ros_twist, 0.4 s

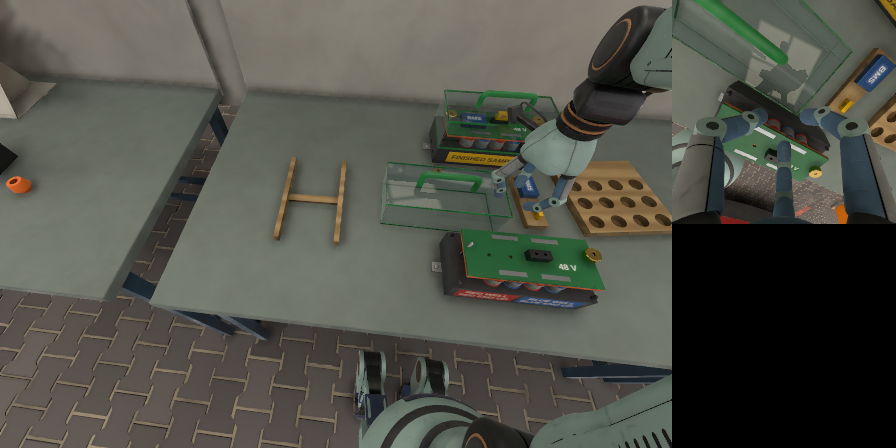R 394 -87 1009, -1 -1 -100, 8 -100 1, 44, tips 0 -30 146, 26 15 146, -26 15 147. Base. Camera 45 218 1417, 50 6 -86, 12 -99 0

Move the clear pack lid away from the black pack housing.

twist: {linear: {x: 0.082, y: 0.134, z: 0.013}, angular: {x: 0.01, y: -0.01, z: 1.95}}
gripper: {position: 0.044}
thumb: {thumb_x: 0.000, thumb_y: 0.000, thumb_z: 0.000}
index: {index_x: 0.000, index_y: 0.000, index_z: 0.000}
middle: {middle_x: 0.000, middle_y: 0.000, middle_z: 0.000}
cmd_vel: {linear: {x: 0.000, y: 0.000}, angular: {z: 0.000}}
